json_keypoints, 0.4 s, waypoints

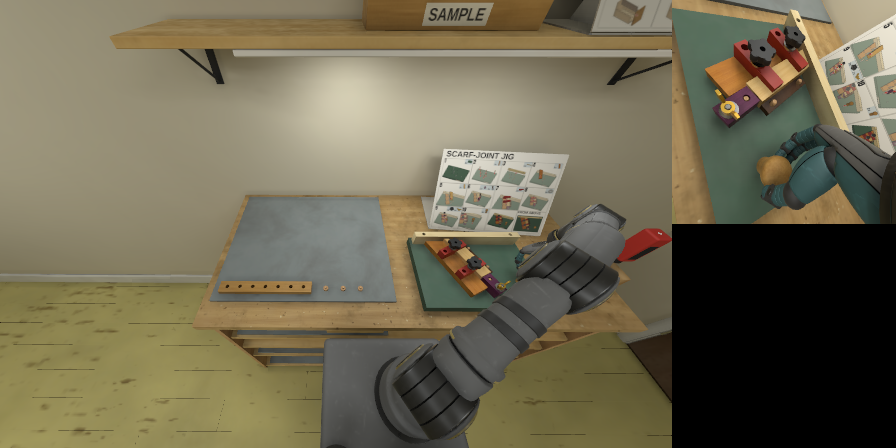R 349 -422 952, -45 -21 -87, 78 38 -50, 33, tips 12 15 104, 20 61 105, 5 61 105. Base. Head 0 49. Camera 17 157 1544, 66 0 -75, 0 -100 0
{"arm": {"points": [403.4, -396.4, 1056.2, 328.6, -432.3, 965.4, 369.9, -412.0, 939.0], "thumb": [11.9, 15.0, 104.4], "index": [20.1, 60.7, 105.1], "middle": [5.1, 60.6, 104.8]}, "base": [0.0, 0.0, 0.000], "head": [0.000, 0.849]}

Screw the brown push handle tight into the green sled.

{"arm": {"points": [394.4, -464.8, 1055.7, 335.4, -416.1, 961.2, 361.1, -437.0, 942.2], "thumb": [14.4, 33.8, 99.9], "index": [19.1, 52.8, 103.4], "middle": [5.1, 51.7, 102.1]}}
